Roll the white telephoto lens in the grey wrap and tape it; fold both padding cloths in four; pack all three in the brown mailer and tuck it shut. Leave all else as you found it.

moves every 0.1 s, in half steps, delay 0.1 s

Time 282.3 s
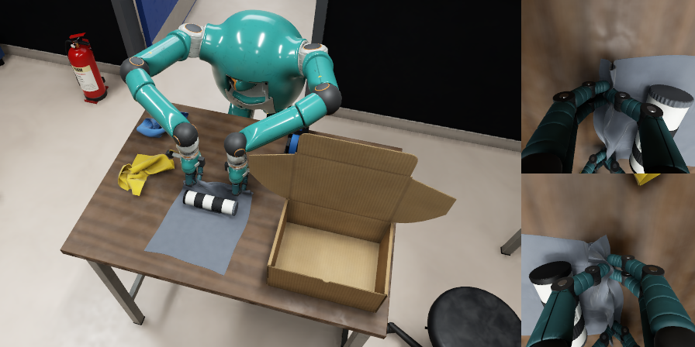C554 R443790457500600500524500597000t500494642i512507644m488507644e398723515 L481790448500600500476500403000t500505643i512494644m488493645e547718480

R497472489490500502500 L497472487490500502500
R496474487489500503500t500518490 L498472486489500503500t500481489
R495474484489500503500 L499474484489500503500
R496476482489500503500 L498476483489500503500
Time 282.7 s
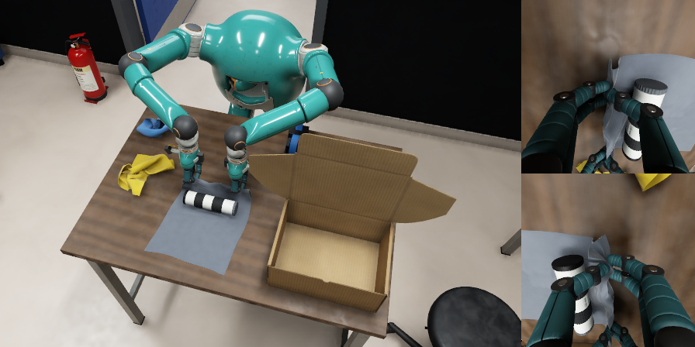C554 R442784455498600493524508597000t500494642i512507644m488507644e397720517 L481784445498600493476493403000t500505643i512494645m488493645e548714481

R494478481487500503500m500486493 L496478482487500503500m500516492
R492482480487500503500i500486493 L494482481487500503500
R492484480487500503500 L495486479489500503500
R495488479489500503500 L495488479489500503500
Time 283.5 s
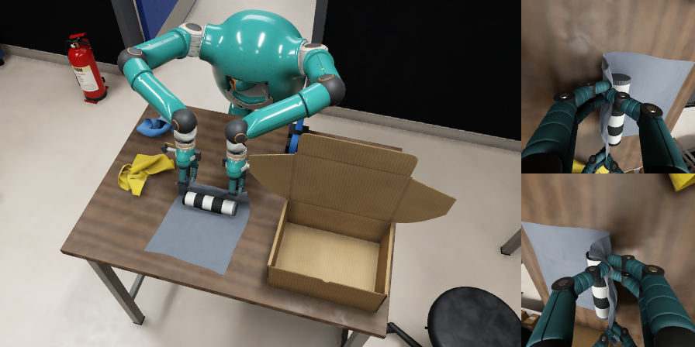C554 R439777445494597475524525594000t500494642i512507644m488507644e397716518 L478777436494597476476475406000t500504643i512494645m488492645e549711482

R494500472489500503500 L494500472489500503500
R493502470490500502500 L493502470490500502500
R491504469490500502500 L491504469490500502500
R491504473492500503500 L491506473492500503500
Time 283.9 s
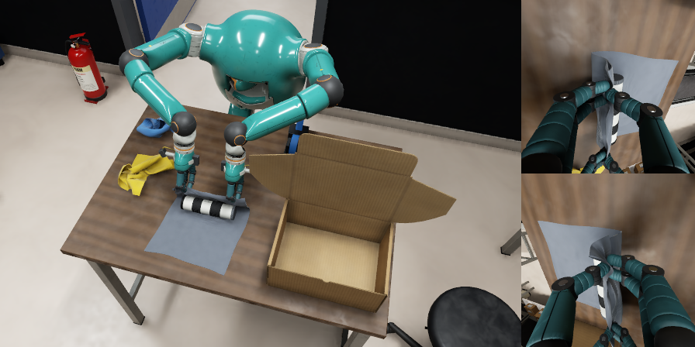C554 R438777440492595469523532592000t500494642i512507644m488507644e398717517 L477777430492595469477468408000t500504643i512494645m488492645e548712482

R494504477495500502500 L494506477495500502500
R497506480496500500500 L496506482497500501500
R497506485 L495506484497500501500
R497504489497500501500 L495504488
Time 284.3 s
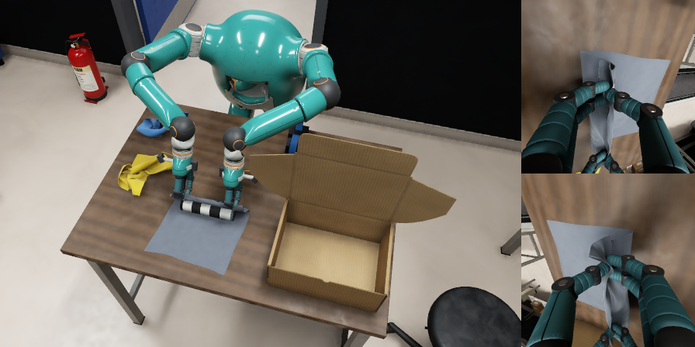C554 R437778435491593465523536590000t500494642i512507644m488507644e399719516 L476778425491593465477464409000t500504643i512494645m488492645e546714481

R497502492 L497502492497500501500
hold
R501502498
hold
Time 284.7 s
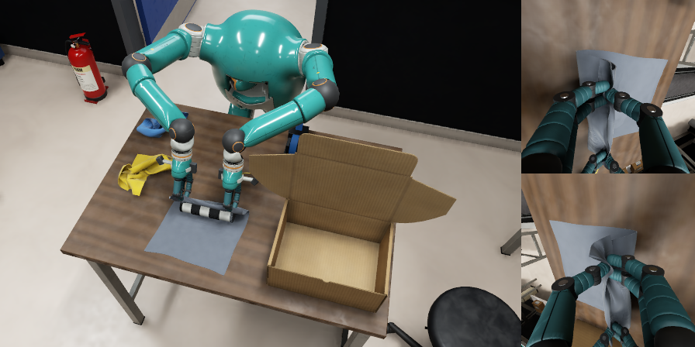C554 R436778433491593464523537590000t500494642i512507644m488507644e400719515 L475778423491593464477463410000t500504643i512494645m488492645e545714481

hold
hold
R498500499497500501500 L499500497
R499500497 L500500496497500501500
R499500493497500501500 L499502493496500500500
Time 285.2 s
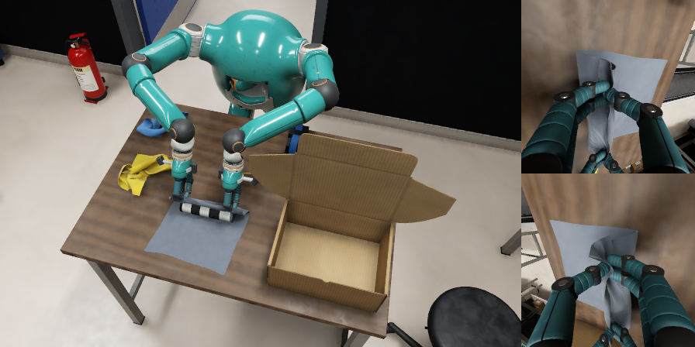C554 R436779433490592463523538589000t500494642i512507644m488507644e400719515 L475778423491593464478463410000t500504643i512494645m488492645e545714481

R498500490495500502500 L498502490495500502500e498492504
R497500487492500503500 L496500487492500503500e498492504
R495500484490500502500 L495500484490500502500
R496500482490500502500 L494502481490500502500
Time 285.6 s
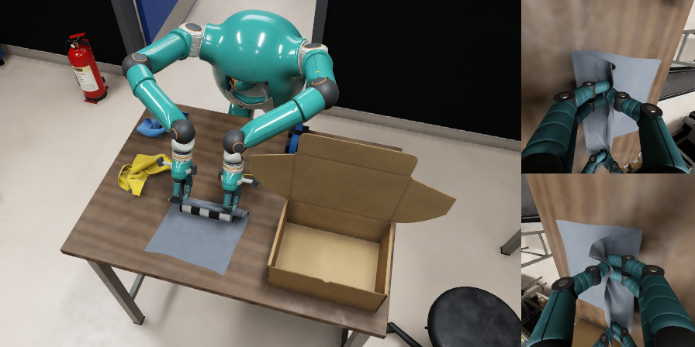C554 R436778430489590459522543588000t500494642i512507644m488507644e400719515 L475778420490591459478458412000t500504643i512494645m488492645e544713481

R494502481492500503500 L494502481492500503500
R494502481492500503500 L495502479492502503500
R495504479490500502500 L495504479492500503500
R497504480490500502500 L494504481492500503500
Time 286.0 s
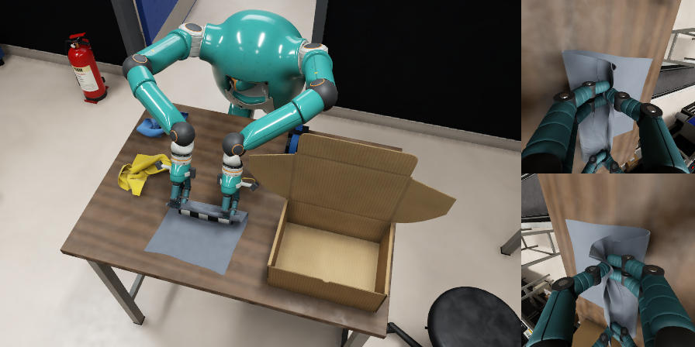C554 R434779426488588454522548585000t500494642i512507644m488507644e400720515 L474779417488588454478453415000t500504643i512494645m488492645e544714481

R496504482492500503500 L495504484493500501500
R496502487 L498504486495500502500
R496502491497500501500e505496498 L498504490495500502500
R498502495
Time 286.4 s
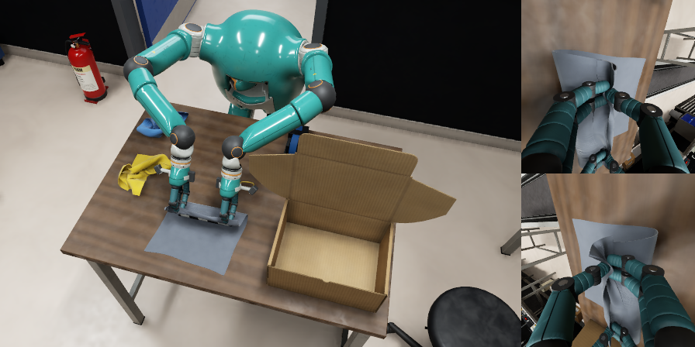C554 R433779422487585449521553582000t500494642i512507644m488507644e401721514 L473779413487585449479448417000t500504643i512494645m488493645e543716481

hold
hold
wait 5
R499502497t500515492i500488495m500488495 L499504497t500483490i500514493m500515493
R500500496t500513493i500489495m500489495 L499502497t500494496i500505497m500506497
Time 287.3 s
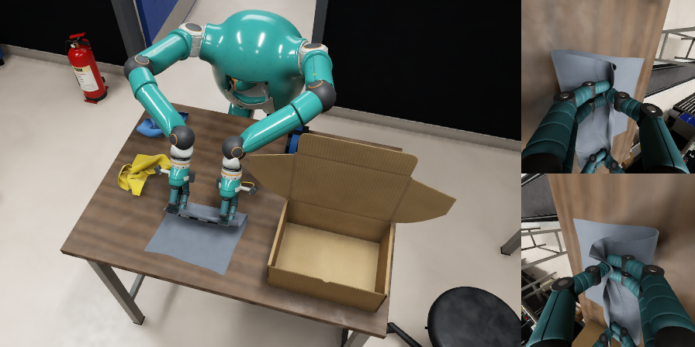C554 R433779422487585449521553582000t500494642i512507644m488507644e401721514 L472779412487585448479447418000t500504643i512494645m488493645e543716481

R498500495t500508496i500493497m500494497 L498502495t500507502i500495501m500496501
R499498493t500498501i500502501m500503501 L499500493t500511503i500492502m500493502
R499496493t500487503i500512502m500512502 L499498493501500498500t500517503i500486502m500487502
R499494493t500489503i500510502m500509502 L498496495t500509502i500489502m500490502
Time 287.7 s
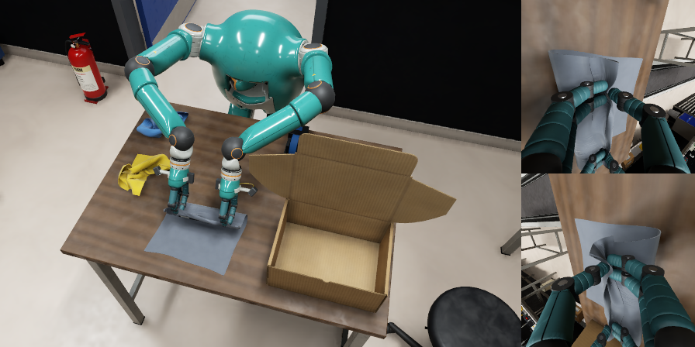C554 R433779421487585449521553582000t500494643i512507644m488507644e402721514 L472779411487585448479447418001t500509644i512491645m488491645e542716480

R499494493t500483503i500516502m500515502 L496498494t500511501i500483501m500483501
R499496493t500494501i500505501m500508501 L496498494t500503500i500489501m500489501
R498498495t500491500i500509500m500510500 L498500495t500508500i500485500m500484500
R497500496m500508500 Li500488499m500487499
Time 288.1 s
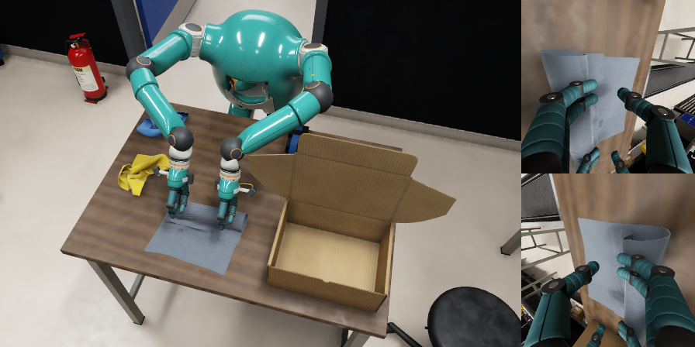C554 R433778420487585449521553582025t500478646i512521647m488521647e403721513 L472777410487585449479447418029t500522646i512476647m488477647e541716480

R499500497m500507500 L499504497t500504500
Rm500506500 Lm500492500
Li500496500m500494501
Li500498501m500496502
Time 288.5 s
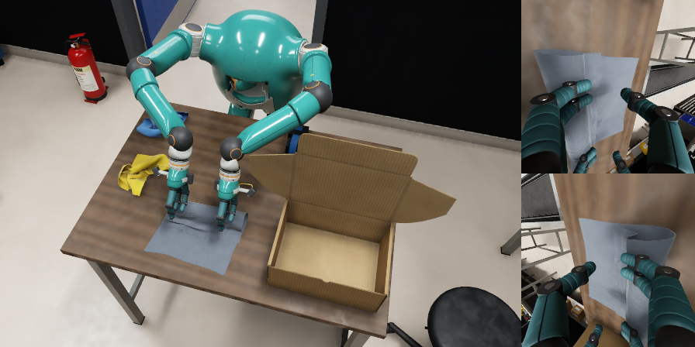C554 R433777419487585449521553582035t500473645i512526646m488526646e403721513 L472777409487585449479447418040t500527646i512469646m488470645e540716480

Li500499501m500497502
Li500500502m500498502
Rm500503501 Li500501501
Rt500499500m500504501 Lt500497499i500498500
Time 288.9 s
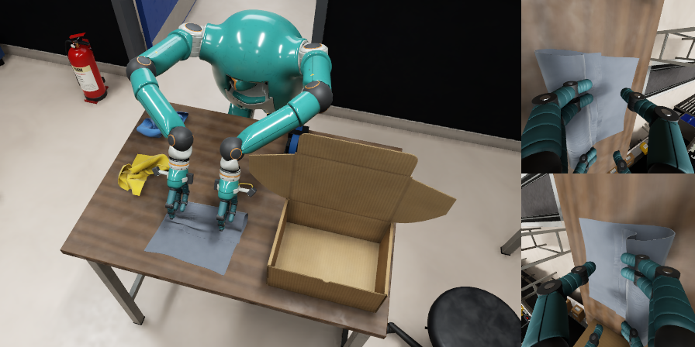C554 R433777419487585449521553582036t500473645i512526646m488526646e403721513 L472777409487585449479448418039t500527646i512470647m488471646e540716480

R500498500 L500502500t500493498i500503499m500503499
R499492502i500501500 L501496503t500502500i500503500m500502500
R501484503m500504501 L500488504
R502478505t500499500m500502501 L502480505499498502500i500501501m500500501
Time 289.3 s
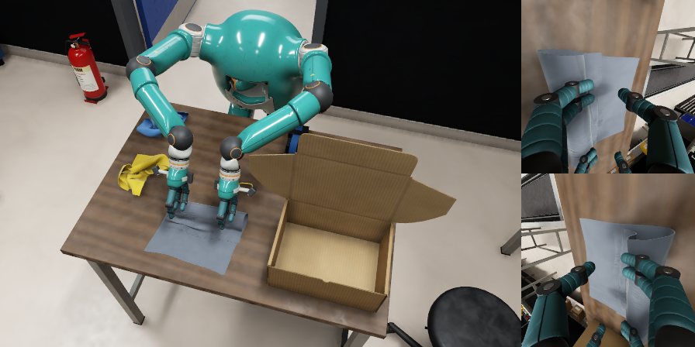C554 R433776420487585449521553582038t500473646i512526646m488529647e403721513 L472776410488585449479448417035t500524645i512472646m488473646e540716481

R503474508i500501500m500499500 L504476506
R501476507t500499500 L501478507i500499500m500499500
R502480505t500499500m500498499 L499482506t500501500
R501486503 L501486503
